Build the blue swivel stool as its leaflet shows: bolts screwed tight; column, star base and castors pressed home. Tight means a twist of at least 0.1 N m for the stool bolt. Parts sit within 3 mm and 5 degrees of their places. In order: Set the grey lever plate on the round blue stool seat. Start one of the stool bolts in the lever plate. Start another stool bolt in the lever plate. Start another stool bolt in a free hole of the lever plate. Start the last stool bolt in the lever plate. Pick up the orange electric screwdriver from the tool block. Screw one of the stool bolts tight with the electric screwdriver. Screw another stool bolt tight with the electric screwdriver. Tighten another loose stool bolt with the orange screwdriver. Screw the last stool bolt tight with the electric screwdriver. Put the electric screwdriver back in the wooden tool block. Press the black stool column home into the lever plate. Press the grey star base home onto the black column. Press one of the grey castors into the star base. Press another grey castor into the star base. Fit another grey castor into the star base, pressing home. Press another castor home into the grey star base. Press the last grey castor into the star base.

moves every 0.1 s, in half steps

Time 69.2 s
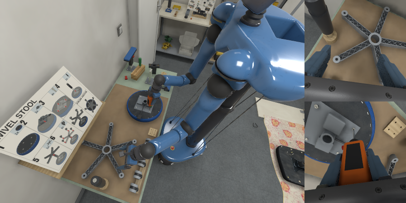C555 R509727405481598491547501412046e586697445 L465718296435576500501500600094e565697339

hold
hold
hold
R502508502498500498500
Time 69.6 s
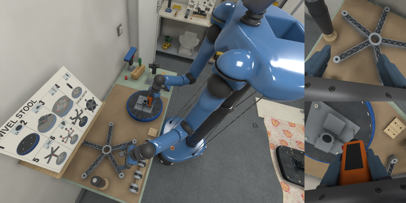C555 R509727405481598491548501412046e586697445 L465718296436576500501500600094e565697339

R502500502498496498500
R500492500500496498500
R502484500
R504472504
